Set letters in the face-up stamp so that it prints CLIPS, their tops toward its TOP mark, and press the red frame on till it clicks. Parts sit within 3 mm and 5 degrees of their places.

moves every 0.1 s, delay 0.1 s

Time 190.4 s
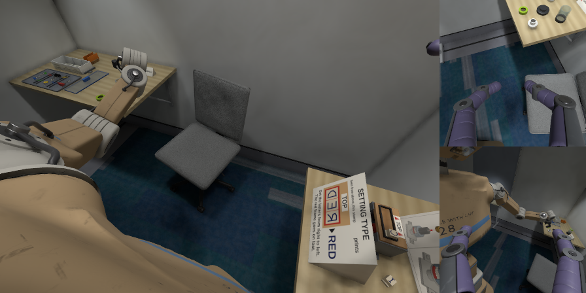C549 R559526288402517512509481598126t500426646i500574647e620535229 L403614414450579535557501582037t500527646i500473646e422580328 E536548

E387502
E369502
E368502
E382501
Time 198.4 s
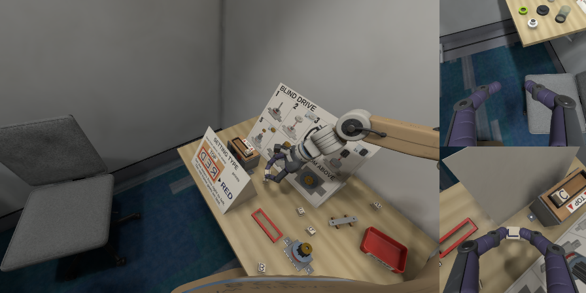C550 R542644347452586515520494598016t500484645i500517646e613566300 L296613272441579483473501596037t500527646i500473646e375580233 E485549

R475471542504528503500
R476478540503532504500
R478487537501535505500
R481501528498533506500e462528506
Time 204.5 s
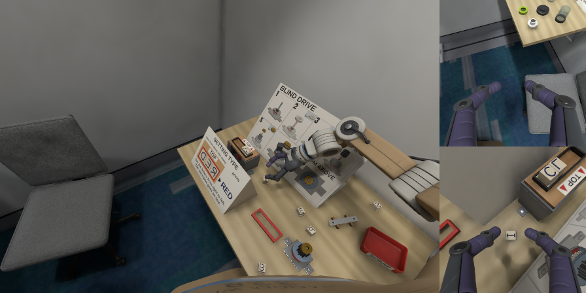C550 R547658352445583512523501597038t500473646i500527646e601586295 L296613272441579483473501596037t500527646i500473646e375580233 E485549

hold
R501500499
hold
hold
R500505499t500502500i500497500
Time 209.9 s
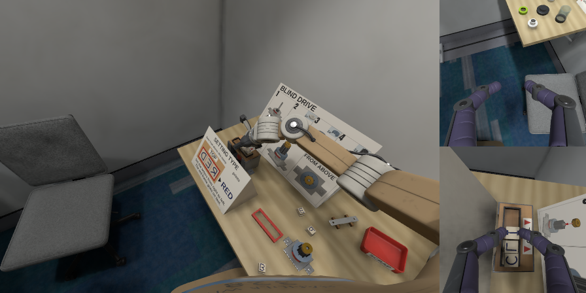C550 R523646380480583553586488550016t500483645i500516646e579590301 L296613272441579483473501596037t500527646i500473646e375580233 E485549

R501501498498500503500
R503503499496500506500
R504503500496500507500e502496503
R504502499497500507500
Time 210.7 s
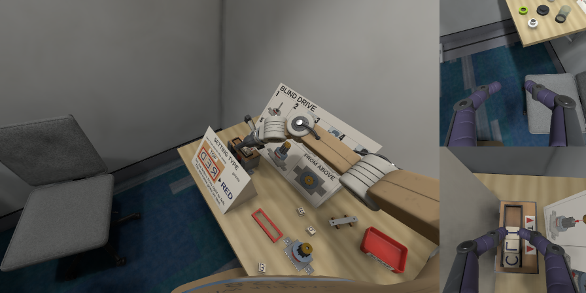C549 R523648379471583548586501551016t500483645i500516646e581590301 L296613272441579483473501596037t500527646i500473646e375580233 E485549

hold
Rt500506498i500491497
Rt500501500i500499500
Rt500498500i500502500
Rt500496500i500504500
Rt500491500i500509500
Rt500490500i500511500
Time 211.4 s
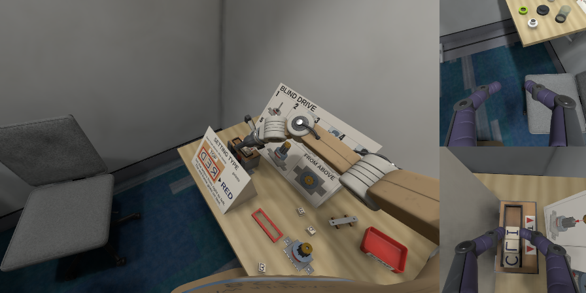C549 R523648379471583548586501551021t500480645i500518645e581589301 L296613272441579483473501596037t500527646i500473646e375580233 E485549

Rt500494500i500512501
Ri500505501
R501497498i500500501
R501496499
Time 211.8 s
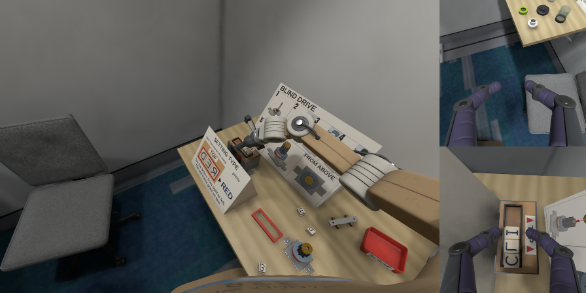C550 R523648379471583548586501551040t500472646i500529646e581590301 L296613272441579483473501596037t500527646i500473646e375580233 E485549

R502493499
R501487499500500500500
R504480495501496499500
R508473488502488498500
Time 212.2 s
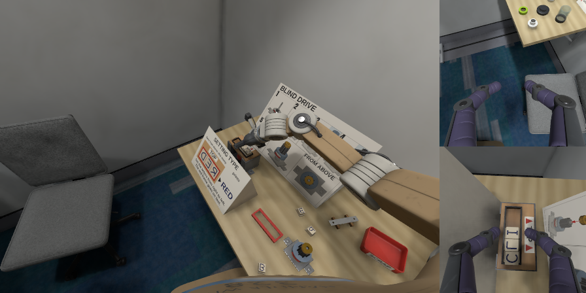C550 R523644379471583548586500551038t500472646i500527647e581589301 L296613272441579483473501596037t500527646i500473646e375580233 E485549

R517477475502479496500
R527487460502469494500
R533500452501464493500
R536508450500465493500
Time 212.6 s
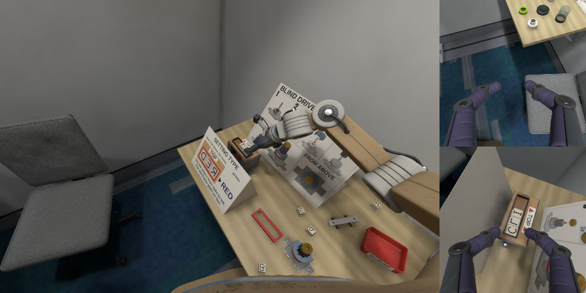C550 R532637366462584539562492578038t500472645i500527647e592587299 L296613272441579483473501596037t500527646i500473646e375580233 E485549

R537513451499468493500e540483487
R537515452498470493500e538479488
R537516452497471494500e533478488
R537516450496471495500e530479488
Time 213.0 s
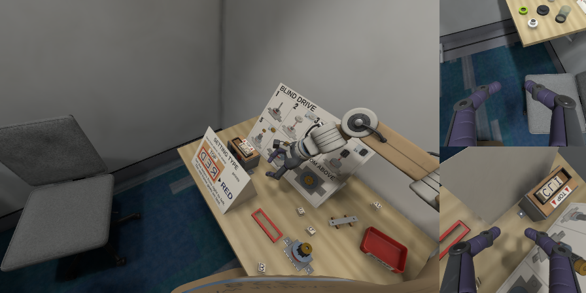C549 R549644343458589517514488598038t500472645i500527647e613579290 L296613272441579483473501596037t500527646i500473646e375580233 E485549

R537515451496473497500e524483487
R537515452495474497500e520485487
R537514452495474498500
R537514451495474498500
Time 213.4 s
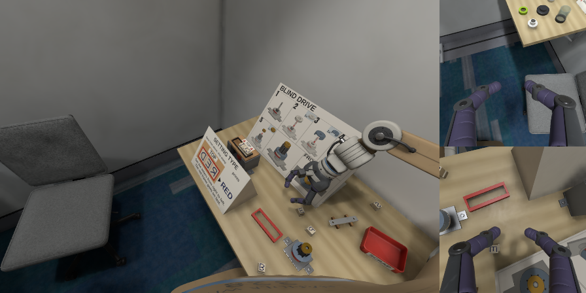C549 R562650325459591498480493598038t500472645i500527647e621573286 L296613272441579483473501596037t500527646i500473646e375580233 E485549

R535513454496476499500
R529512460496480500500
R523513469496485500500
R514516481498491500500
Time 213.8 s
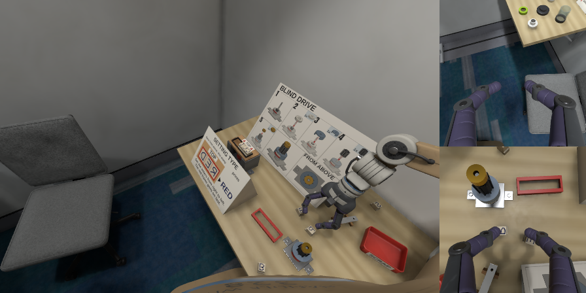C549 R576656306464591480449499586038t500472645i500527647e627568280 L296613272441579483473501596037t500527646i500473646e374580234 E485549

R506514492499496500500
hold
R500500499
hold
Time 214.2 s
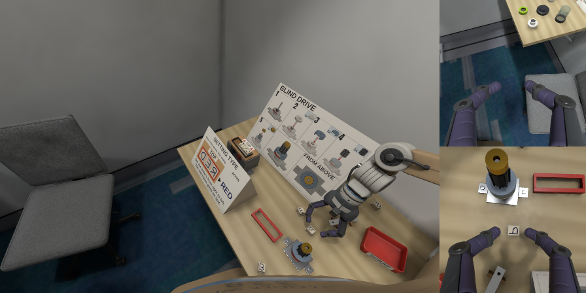C549 R578661303465591477444500583038t500472645i500527647e626570280 L296613272441579483473501596037t500527646i500473646e375580233 E485549

hold
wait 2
R500499500
hold
hold
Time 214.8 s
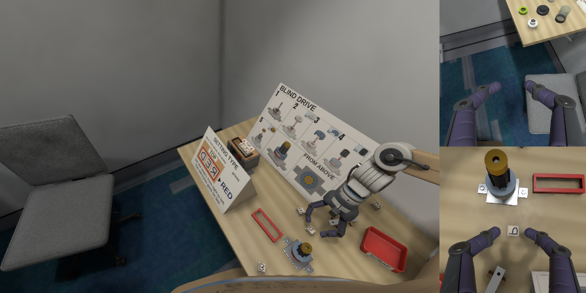C549 R578661303465591477444500583038t500472645i500527647e626570280 L296613272441579483473501596037t500527646i500473646e375580233 E485549

hold
R500506499t500501500i500496499
R500513499500501500500t500505499i500490497
R499514499t500501500i500496499
R499511499500501500500t500506499i500491498
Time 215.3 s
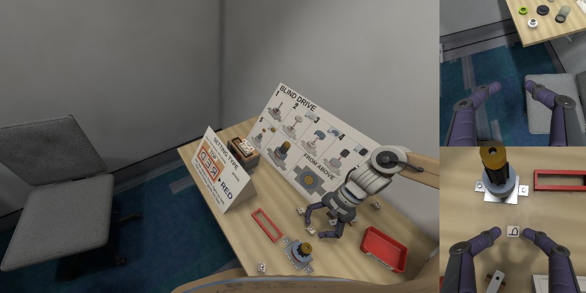C549 R578664303465591477445500584030t500475645i500521645e625572280 L296613272441579483473501596037t500527646i500473646e375580233 E485549

R500509500t500499501i500505502
R501506500
R500502499
R500500499
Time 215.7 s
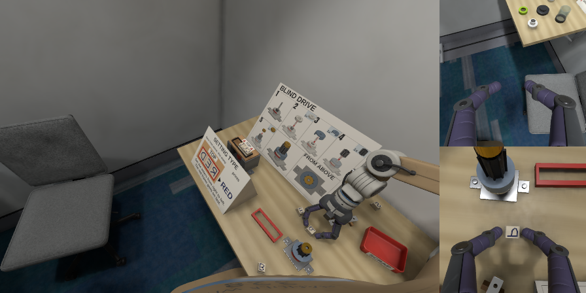C549 R578668303464591477446500584033t500475646i500524647e623574280 L296613272441579483473501596037t500527646i500473646e375580233 E485549

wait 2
Rt500505500i500494500
hold
Rt500505500
Rt500505500i500494500
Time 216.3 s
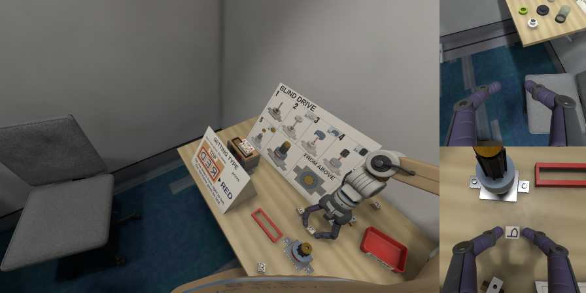C549 R578668303465591477446500584027t500478646i500522647e623575280 L296613272441579483473501596037t500527646i500473646e375580233 E485549

Rt500505500i500494500
Rt500505500i500494500
Rt500502499i500496498
Rt500507497i500489495
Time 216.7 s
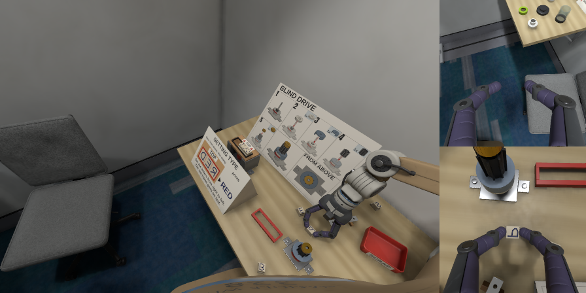C549 R578668303465591477446500584019t500482647i500517648e623575280 L296613272441579483473501596037t500527646i500473646e375580233 E485549

Rt500511495i500482492
Rt500513495i500481492
R500497499t500513495i500481492
R499488500500501500500
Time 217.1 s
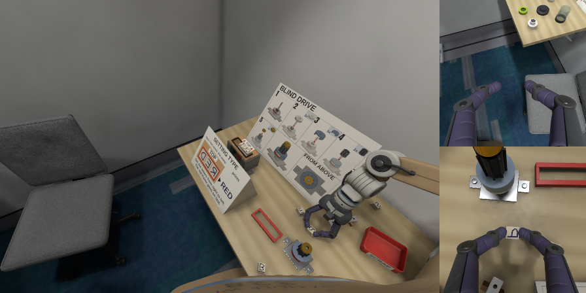C549 R578668303465591477446500584016t500483646i500516646e623575280 L296613272441579483473501596037t500527646i500473646e375580233 E485549

R498478503500503500500
R492471513501507500500
R485468525501512500500
R479470535501517500500
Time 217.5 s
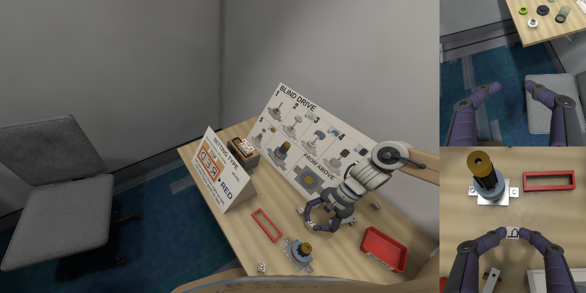C549 R574657309463591482455499589016t500483646i500516646e625570281 L296613272441579483473501596037t500527646i500473646e374580234 E485549

R475473542502520501500
R474477544503521502500e489500518
R475479544503520502500e487501519
R474480546503521501500e482505521
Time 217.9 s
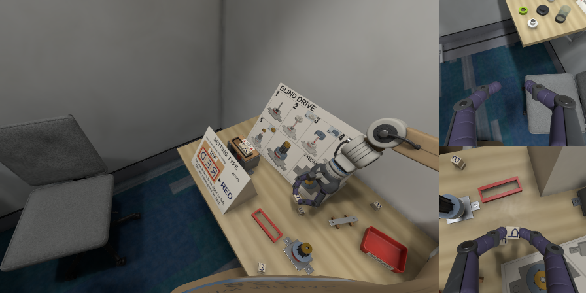C549 R565648326459591495479497598016t500483646i500516646e623570286 L296613272441579483473501596037t500527646i500473646e375580233 E485549

R473481546502522501500e478507522
R473482545502521502500e478501524
R472482545502521502500e476500525
R471481546501523501500
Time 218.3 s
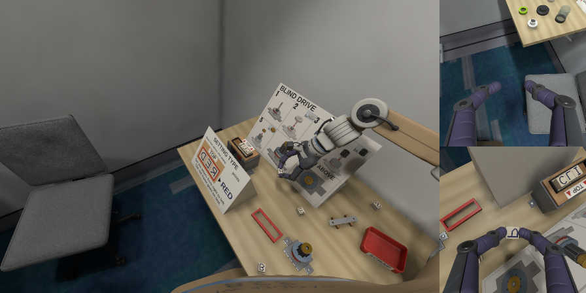C549 R553641346457590510511494599016t500483646i500516646e614572295 L296613272441579483473501596037t500527646i500473646e375580233 E485549

R471482545501524501500
R470484543501524501500
R467485543500526501500
R463489542498530501500
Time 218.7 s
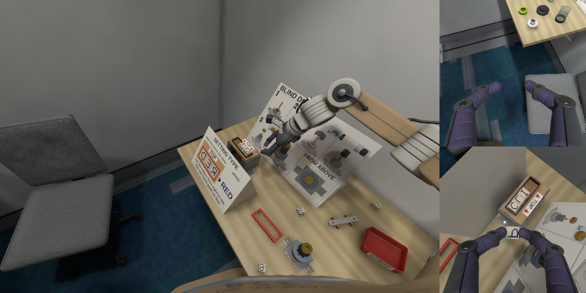C550 R539634366462589524545495589016t500483646i500516646e601572306 L296613272441579483473501596037t500527646i500473646e375580233 E485549

R462496538497533501500
R464506529497532500500
R470514520497528500500e448505506
R482519510499519500500e463511498
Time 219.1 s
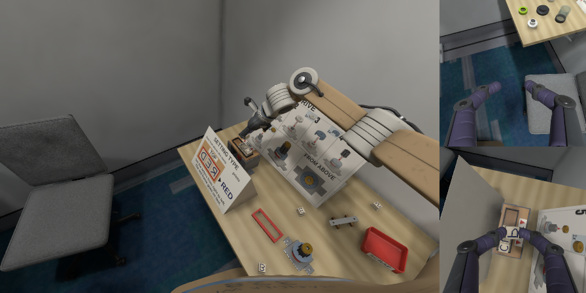C550 R524634382474590534580500561016t500483646i500516646e579570315 L296613272441579483473501596037t500527646i500473646e375580233 E485549

R494519501500509499500e481512494
R501512498e493508496
Re497504498
hold
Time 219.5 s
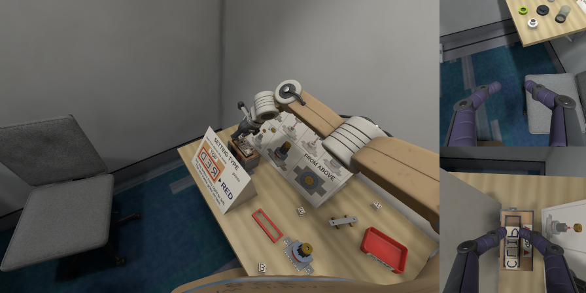C550 R521641384479591536587500550016t500483646i500516646e569574314 L296613272441579483473501596037t500527646i500473646e375580233 E485549

hold
hold
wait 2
R502498498
hold
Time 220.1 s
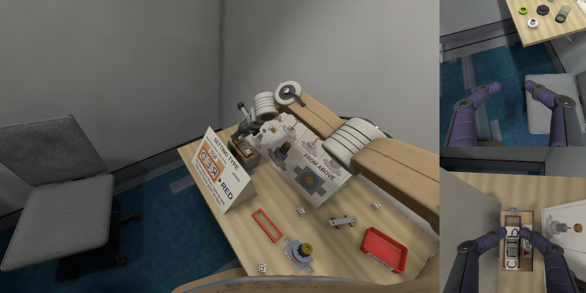C550 R521641384479591536587500550016t500483646i500516646e569575313 L296613272441579483473501596037t500527646i500473646e375580233 E485549

hold
R501499498
hold
R501501498501500499500
R500506499503500496500e494506497
R499509499504500494500e492509495
R500508498504500493500
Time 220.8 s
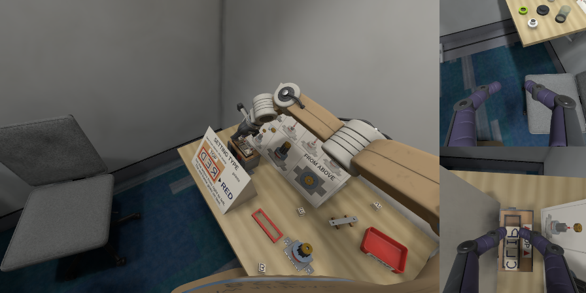C550 R521642384482591538586497550016t500483646i500516646e569576313 L296613272441579483473501596037t500527646i500473646e375580233 E485549

R501505498504500495500
R501503498502500498500
R501502498
hold
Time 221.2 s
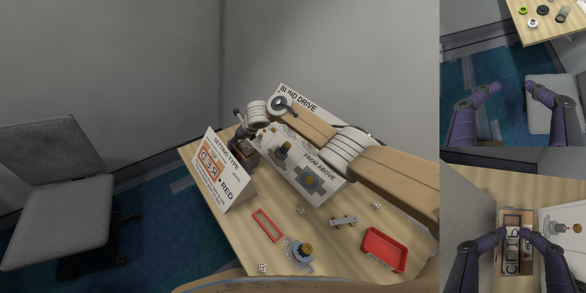C550 R521645384488590542586488550016t500483646i500516646e568579311 L296613272441579483473501596037t500527646i500473646e375580233 E485549

R500501498499500502500
R502502499497500505500
R504502499496500507500
R504502499496500507500
